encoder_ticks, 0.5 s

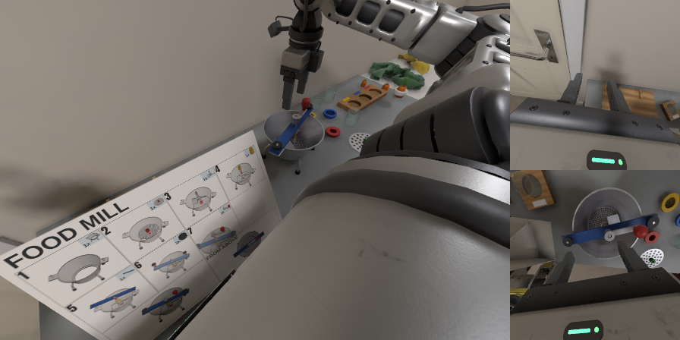R joints 120 92 -109 109 -88 100 5, 337 -457 250, 0 0 -100, 20 -98 0, 80. L joints 95 80 -86 127 -120 53 46, 493 280 328, 80 -17 -58, -21 -98 1, 46. Torso joints 473. Base. Head -46 52. Camera 92 -54 518, 43 -44 -79, -72 -70 0
3411,3096,809,3287,1050,3191,2109,80,3125,2964,1073,3497,686,2654,2569,46,473,0,0,2048,1526,2640

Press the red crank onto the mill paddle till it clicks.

3438,3051,865,3337,1117,3256,2212,80,3125,2964,1073,3497,686,2654,2569,46,473,0,0,2048,1527,2640
